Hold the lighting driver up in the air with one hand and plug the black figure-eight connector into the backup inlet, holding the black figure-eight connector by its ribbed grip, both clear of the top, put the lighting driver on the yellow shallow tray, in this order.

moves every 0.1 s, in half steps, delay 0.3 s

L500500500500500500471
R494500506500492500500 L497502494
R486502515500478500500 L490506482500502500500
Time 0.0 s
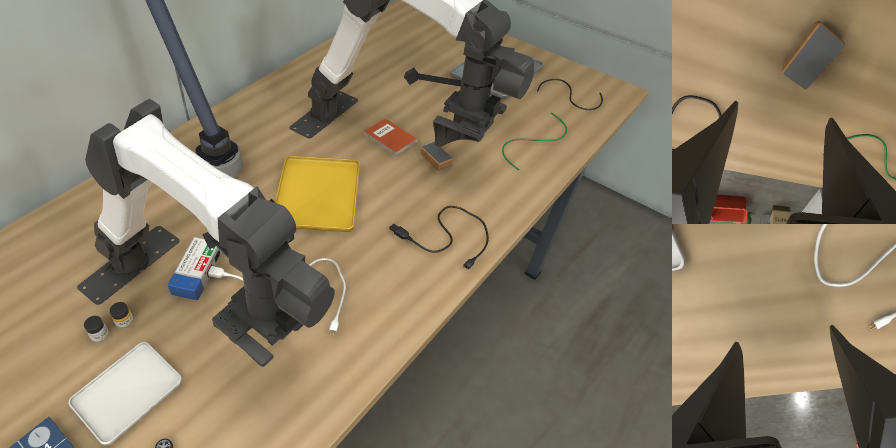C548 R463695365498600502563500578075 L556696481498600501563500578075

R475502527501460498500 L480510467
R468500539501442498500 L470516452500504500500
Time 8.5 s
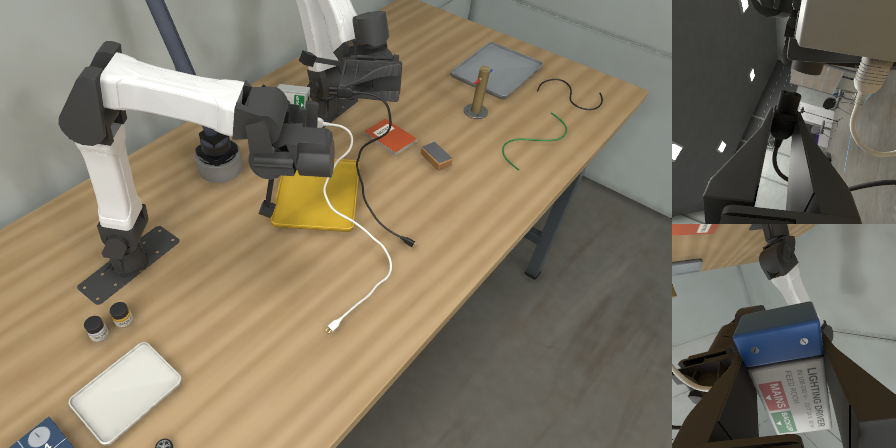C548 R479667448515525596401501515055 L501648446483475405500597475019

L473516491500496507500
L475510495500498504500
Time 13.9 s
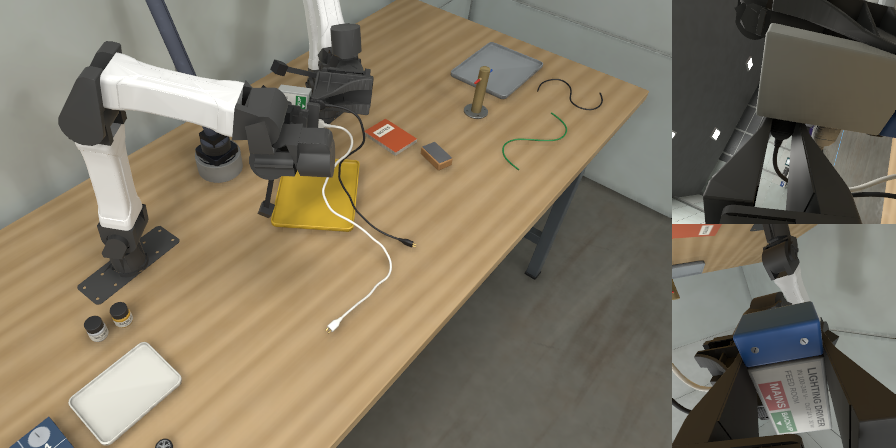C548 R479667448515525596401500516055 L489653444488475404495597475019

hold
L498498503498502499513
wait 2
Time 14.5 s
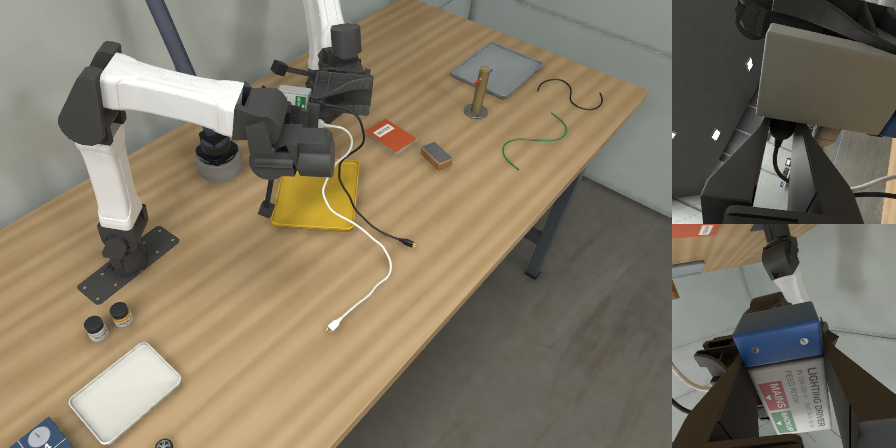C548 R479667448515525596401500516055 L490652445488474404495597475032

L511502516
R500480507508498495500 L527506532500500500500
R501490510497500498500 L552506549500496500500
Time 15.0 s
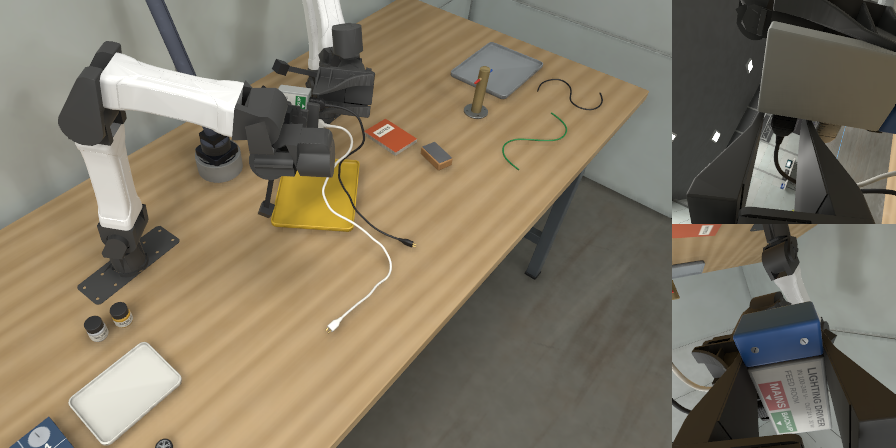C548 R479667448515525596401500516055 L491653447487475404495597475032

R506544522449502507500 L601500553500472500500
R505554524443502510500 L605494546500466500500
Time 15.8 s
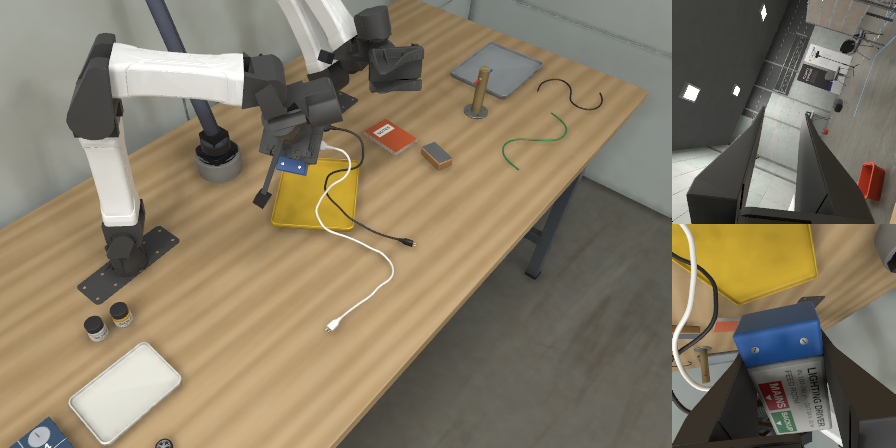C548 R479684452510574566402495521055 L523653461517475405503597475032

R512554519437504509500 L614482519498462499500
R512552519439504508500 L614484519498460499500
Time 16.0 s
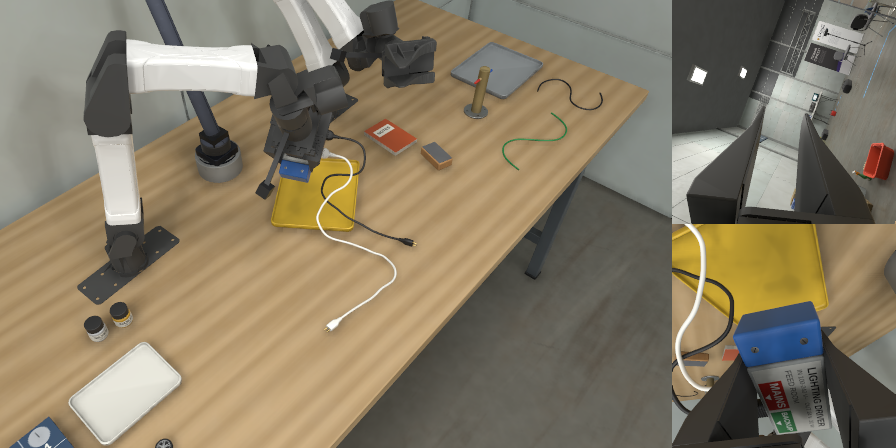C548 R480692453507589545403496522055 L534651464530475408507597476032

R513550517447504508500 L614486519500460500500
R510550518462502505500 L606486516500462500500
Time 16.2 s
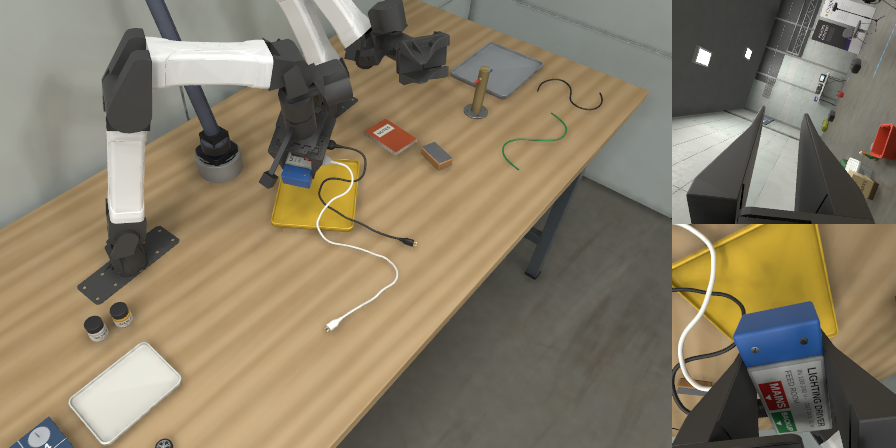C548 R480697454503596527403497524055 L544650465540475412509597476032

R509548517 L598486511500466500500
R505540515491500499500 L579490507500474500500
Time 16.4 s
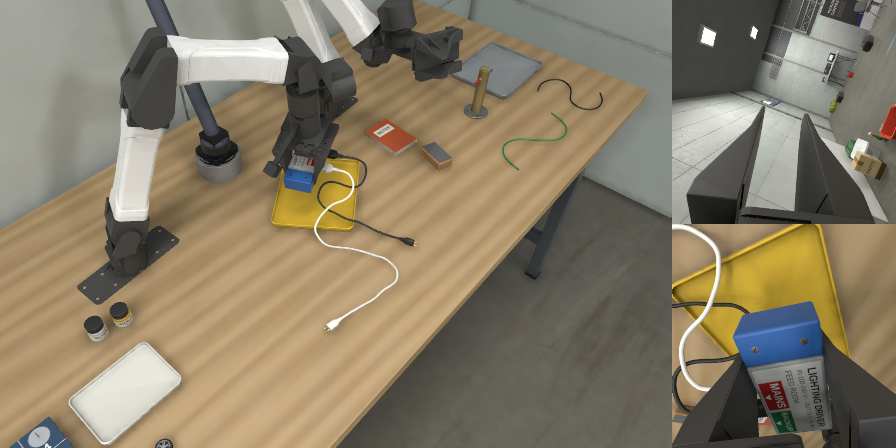C548 R481702455500600510403498526055 L553649467550475417512597477032

R507526511 L560492505500480500500
L536496502
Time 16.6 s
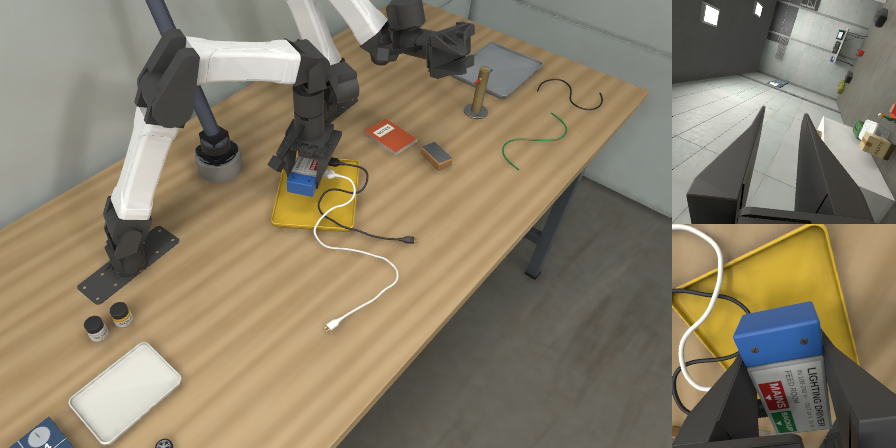C548 R481707456498600501403498526055 L562648468559474423514597479032

hold
hold
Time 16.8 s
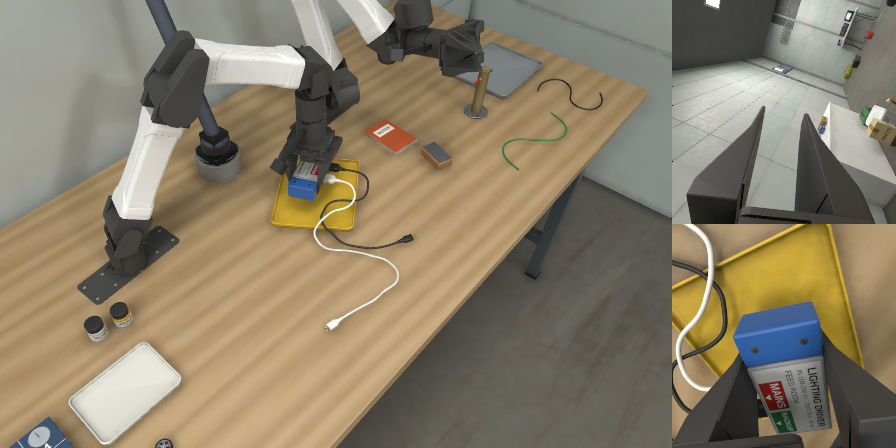C548 R482710457499600500403499526055 L567647468563475427515597480032

L506498501
R500500500
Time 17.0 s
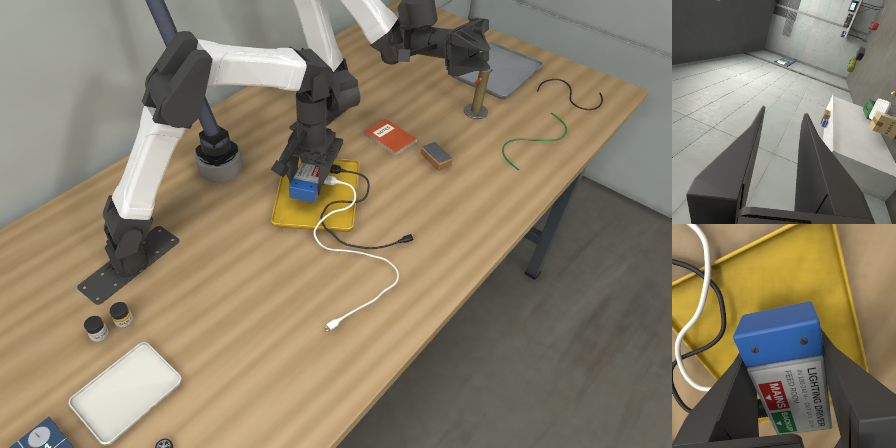C548 R482711458499600501403499526055 L569647468565474428516597480032

R501506498501500498500
R499514497
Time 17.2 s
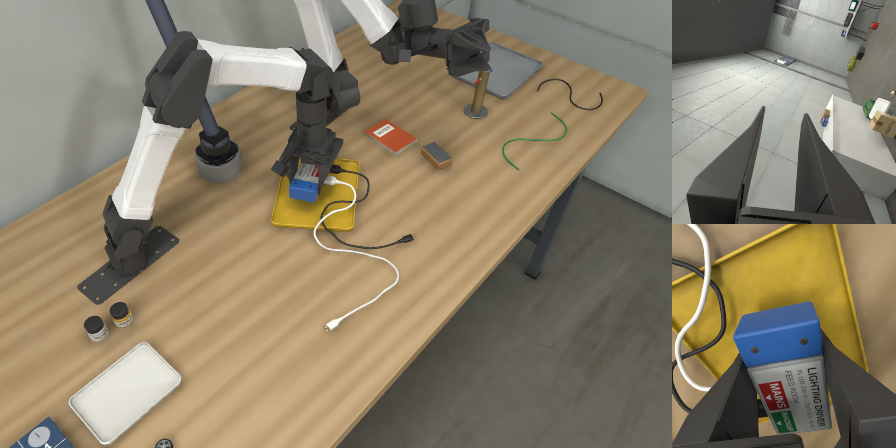C548 R482711458499600501403499526055 L569647468565474428516597480032

R498524499503500499500
R500530500504500500500
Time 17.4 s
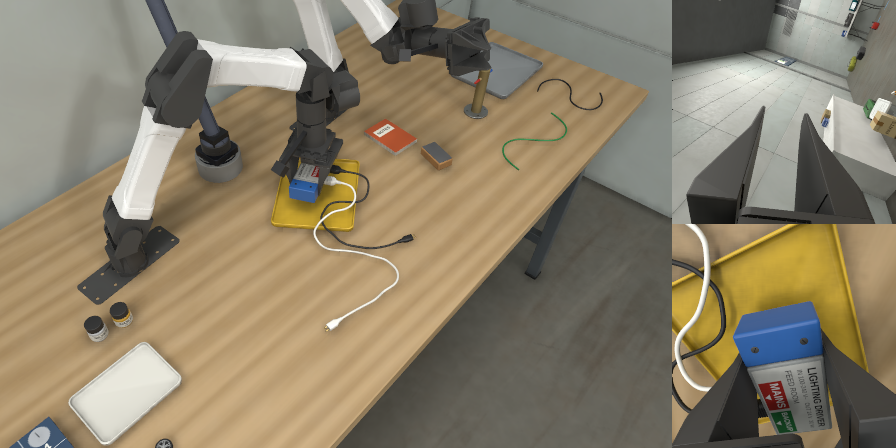C548 R482712457499600501404499526055 L569647468565474428516597480032

R500530500506500501500
R501528498
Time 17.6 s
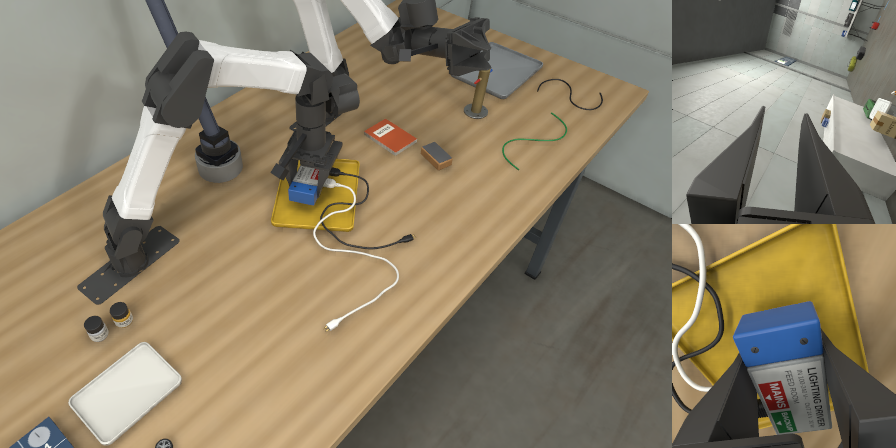C548 R482714457498600501404498526055 L569647468565474428516597480032

R502522497
R502516497
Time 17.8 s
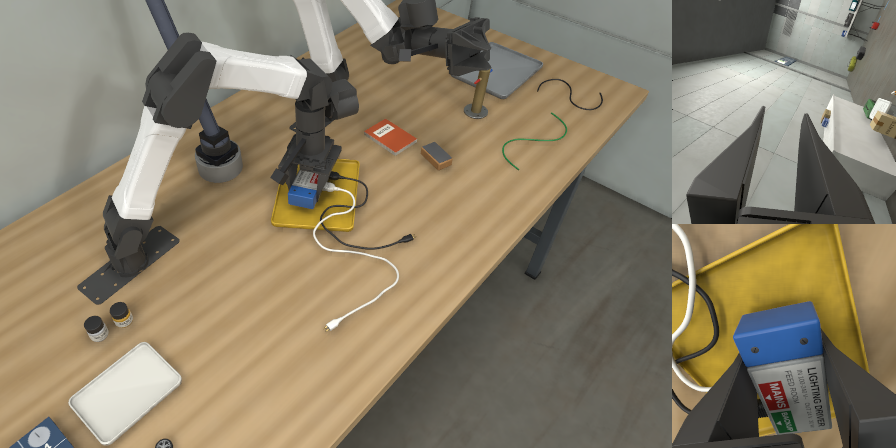C548 R481716457498600502404497526055 L569647468565474428516597480032

R502514497
hold
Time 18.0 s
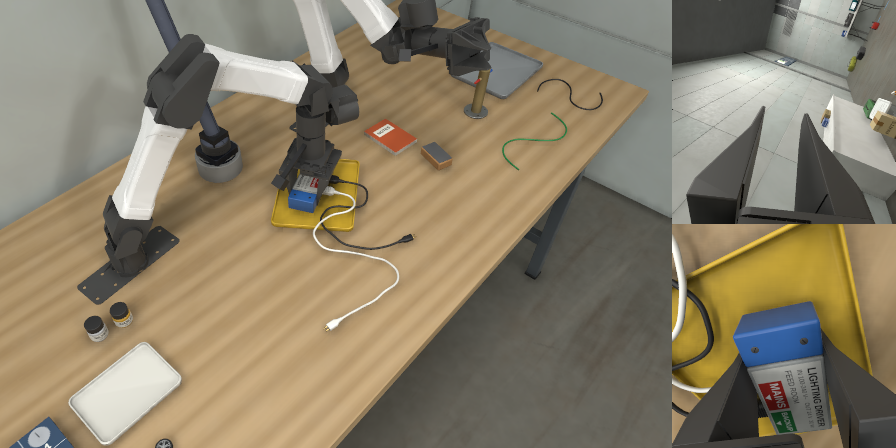C548 R481719457497600503404497526055 L569647468565474428516597480032

hold
R502514497500500500520
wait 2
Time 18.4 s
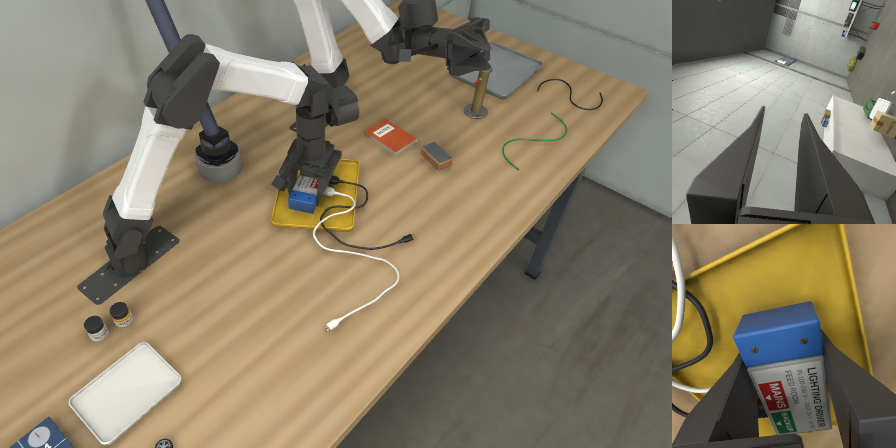C548 R481719457497600503404497526055 L569647468565474428516597480032

hold
R501502491
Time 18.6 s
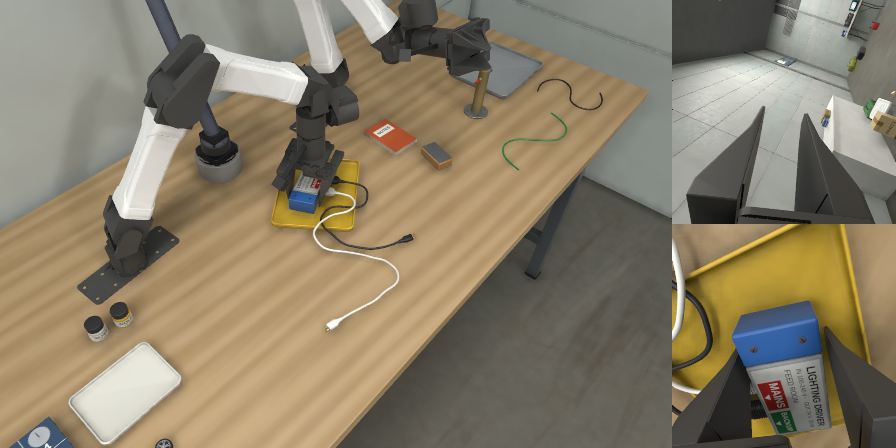C548 R482719457498600504403497526075 L569647468565474428516597480032

R505486484
R510462476501500498500
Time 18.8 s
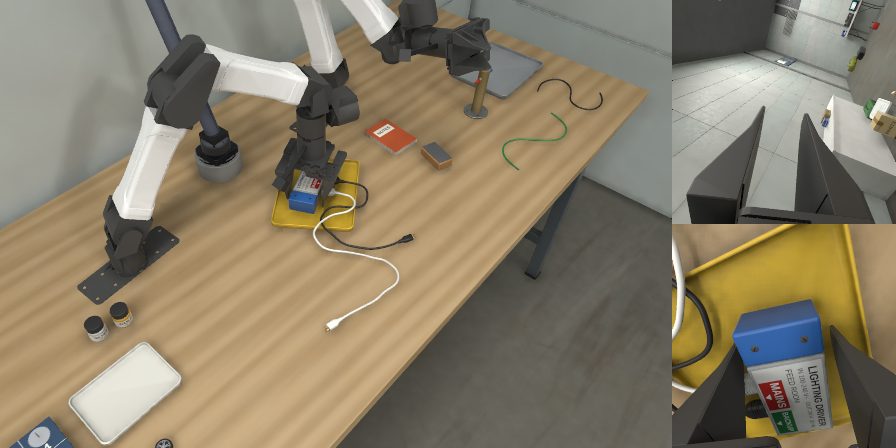C548 R482719458498600504403497526075 L569647468565474428516597480032

R519434467504500493500
R530414457508500486500
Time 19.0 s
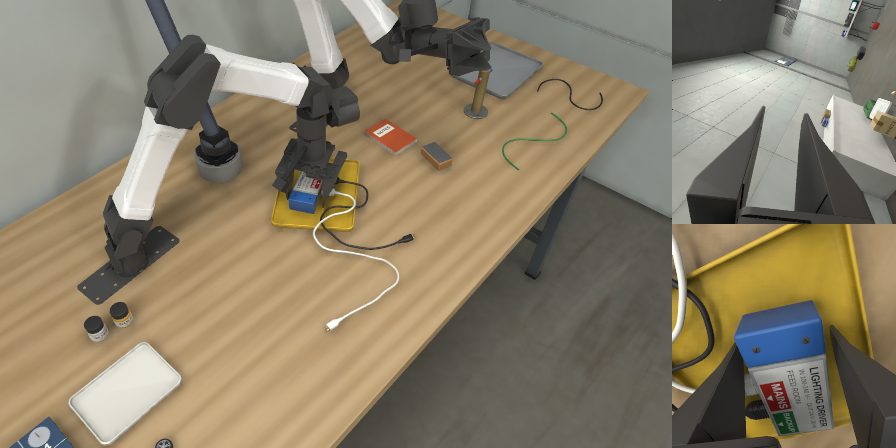C548 R482719456497600503404496526075 L569647468565474428516597480032

R535408449508500482500
R534416446509500480500
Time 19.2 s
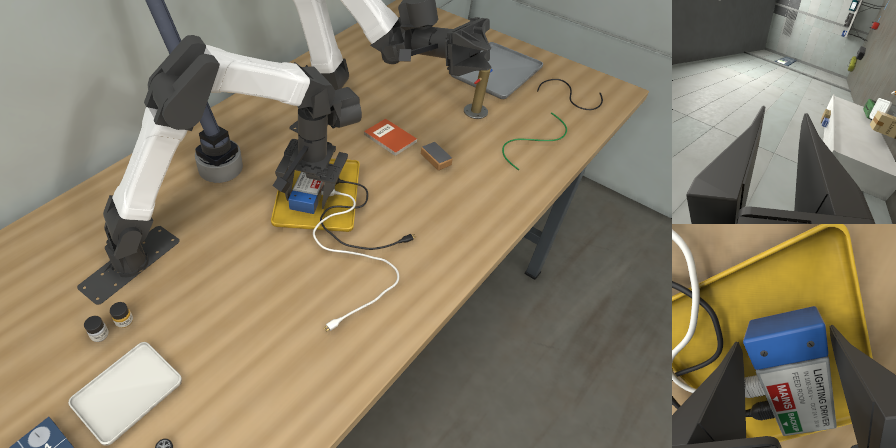C548 R483715454498600504404497526075 L569647468565474428516597480032

R533430448508500482500
R529446454506500485500
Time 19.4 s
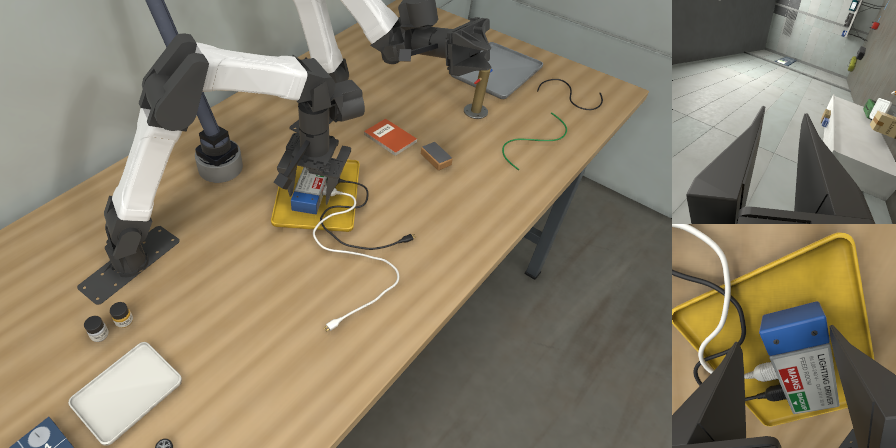C548 R486708450502600506404501526075 L569647468565474428516597480032

R524458463504498489500
R515470474504498493500
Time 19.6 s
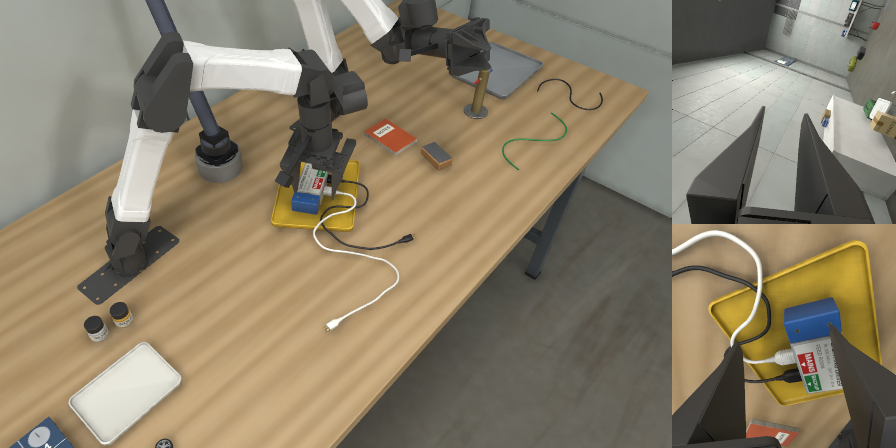C548 R488703446507599508404505526075 L569647468565474428516597480032

R508482486503500495500
hold
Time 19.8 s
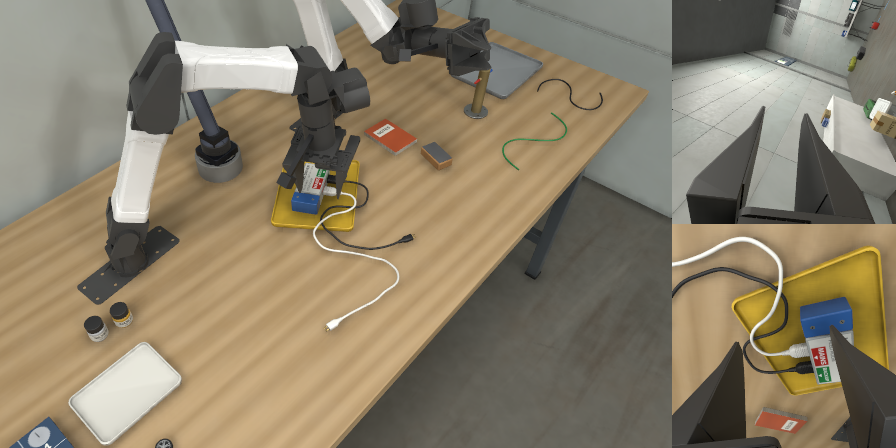C548 R491698442511599510404508526075 L569647468565474428516597480032

hold
hold
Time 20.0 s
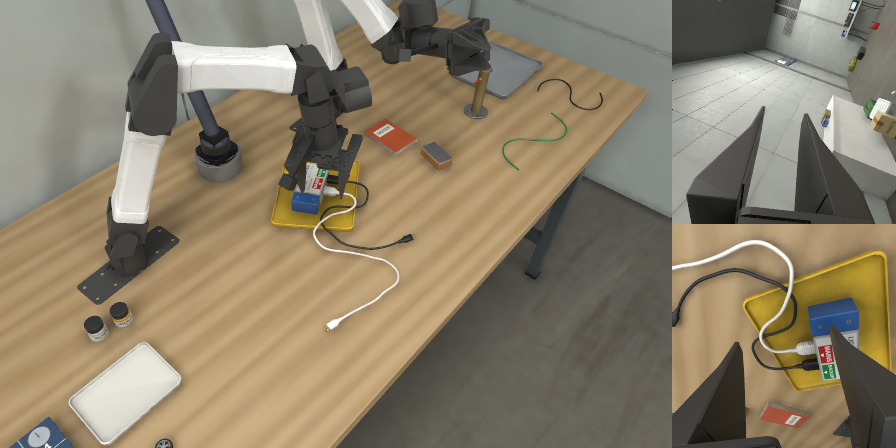C548 R492697440512599511404509526075 L569647468565474428516597480032

hold
hold
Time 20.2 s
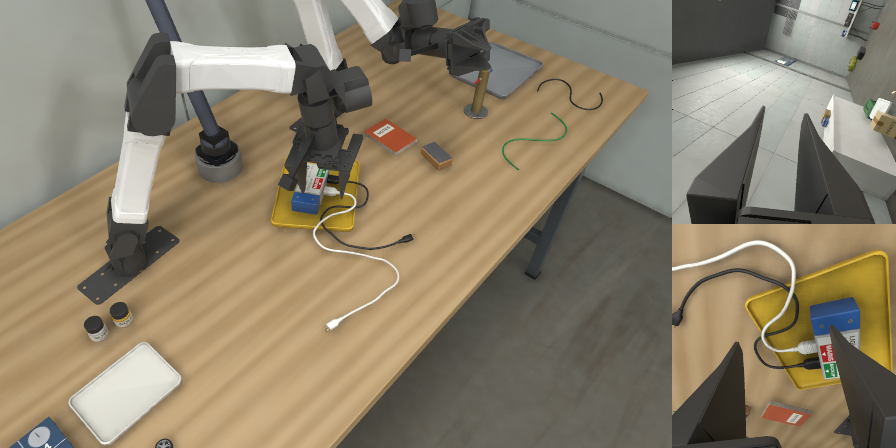C548 R492697440513599511404509526075 L569647468565474428516597480032

hold
hold
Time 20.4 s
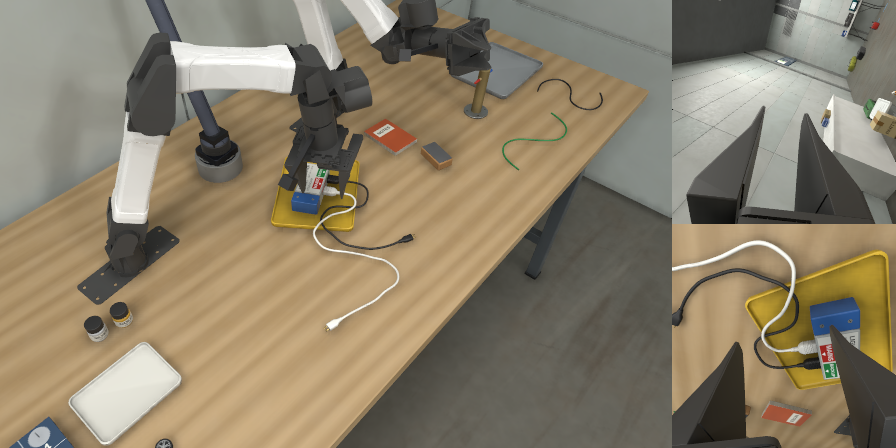C548 R492697440513599511404509526075 L569647468565474428516597480032

hold
hold
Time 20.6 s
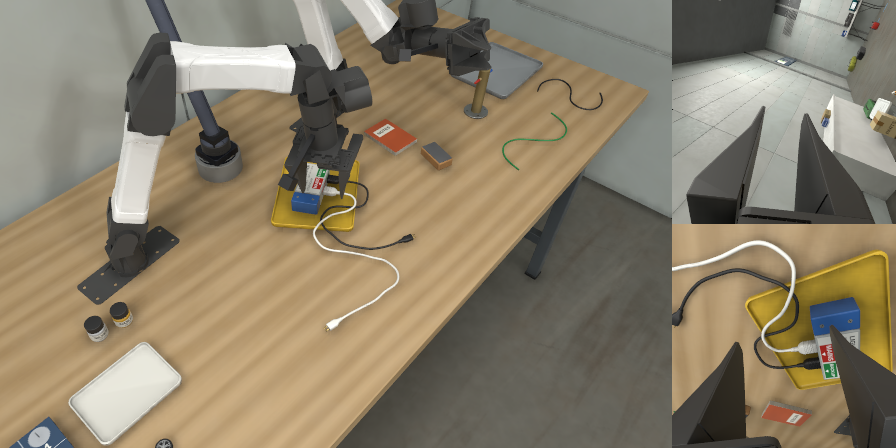C548 R492697440513599511404509526075 L569647468565474428516597480032

hold
hold
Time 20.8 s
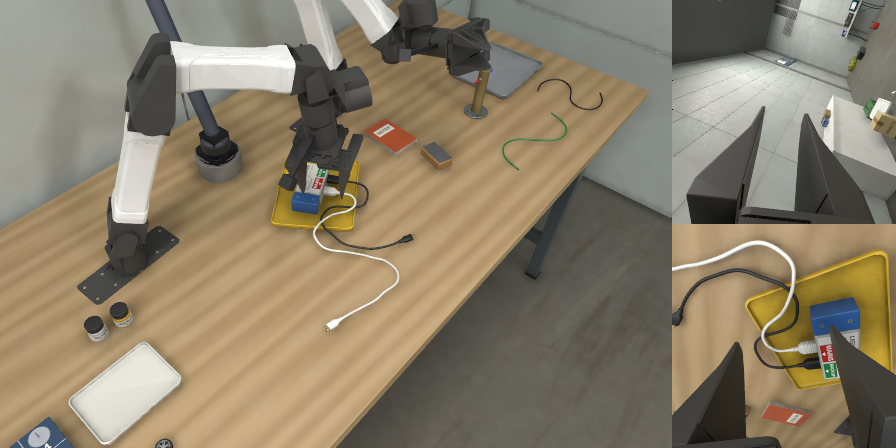C548 R492697440513599511404509526075 L569647468565474428516597480032

done
